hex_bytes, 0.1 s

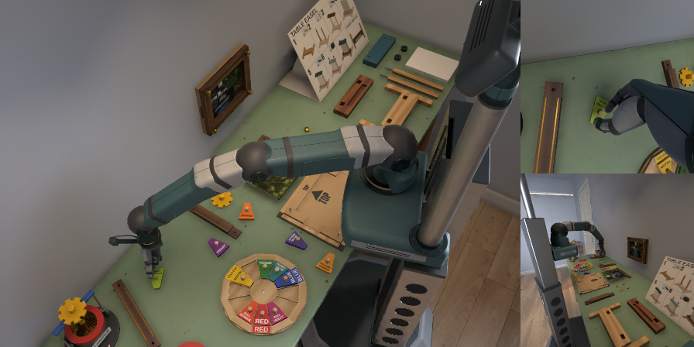R -363 1367 664, -1 80 -60, 2 60 80, 2, tips 21 34 124, 18 59 108, 6 44 74. Base. Camera 1424, -3 80 60, 100 3 0

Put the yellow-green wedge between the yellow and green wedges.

801805802800800800FA8800800800800800800800800800800800800
